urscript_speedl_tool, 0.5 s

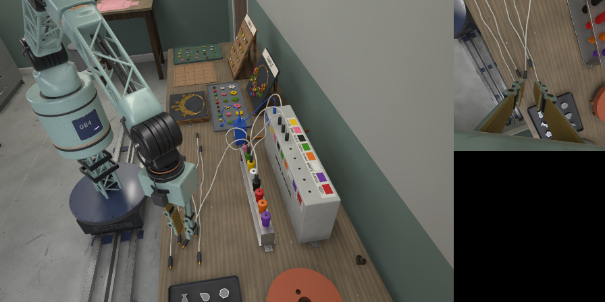R -174 738 503, 2 100 -2, 92 -2 -40, 26. Camera 844, -4 66 75, 100 7 0

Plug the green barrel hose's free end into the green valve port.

speedl(in_tool([-0.031, -0.002, 0.092, 0.02, -0.10, -0.04]), a=5)
rq_move(217)
